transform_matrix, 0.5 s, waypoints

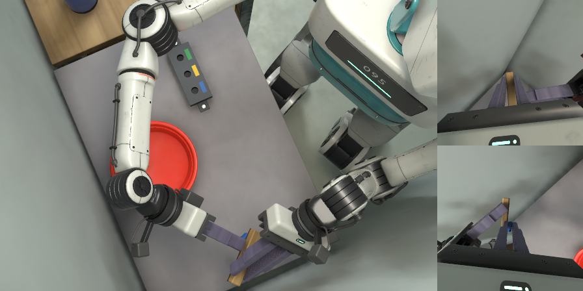R 527 19 198, -17 77 -62, 21 -58 -79, 13. L 558 65 210, 82 -11 -56, 21 -85 48, 21. Base. Camera 474 -67 1268, -6 -6 -100, -66 75 0
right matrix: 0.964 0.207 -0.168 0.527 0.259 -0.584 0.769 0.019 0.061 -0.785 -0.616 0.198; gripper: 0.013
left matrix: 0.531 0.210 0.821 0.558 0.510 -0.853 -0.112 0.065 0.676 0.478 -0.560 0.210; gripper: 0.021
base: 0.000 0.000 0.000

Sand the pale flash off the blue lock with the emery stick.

right matrix: 0.963 0.203 -0.179 0.533 0.266 -0.580 0.770 0.021 0.053 -0.789 -0.612 0.198; gripper: 0.000
left matrix: 0.527 0.212 0.823 0.559 0.511 -0.853 -0.107 0.065 0.679 0.477 -0.558 0.210; gripper: 0.000
